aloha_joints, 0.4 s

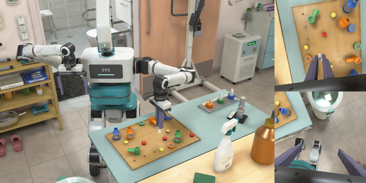R joints 133 44 -95 116 -51 98 -106, 321 -160 226, 0 0 -100, 1 -100 0, 128. L joints 96 55 -79 92 -86 106 -19, 485 323 119, 1 0 -100, -83 -55 -1, 14. Torso joints 243. Base. Camera 1713 281 1030, -87 -5 -50, -5 100 -2
[1.679, 0.959, -1.373, 1.601, -1.504, 1.847, -0.330, 0.11, 2.323, 0.762, -1.660, 2.029, -0.889, 1.712, -1.857, 1.00, 0.243, 0.000, 0.000, 0.000]

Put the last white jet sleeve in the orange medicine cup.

[1.670, 1.263, -1.327, 1.814, -1.455, 1.892, -0.414, 0.07, 2.324, 0.761, -1.660, 2.030, -0.889, 1.712, -1.856, 1.00, 0.243, 0.000, 0.000, 0.000]
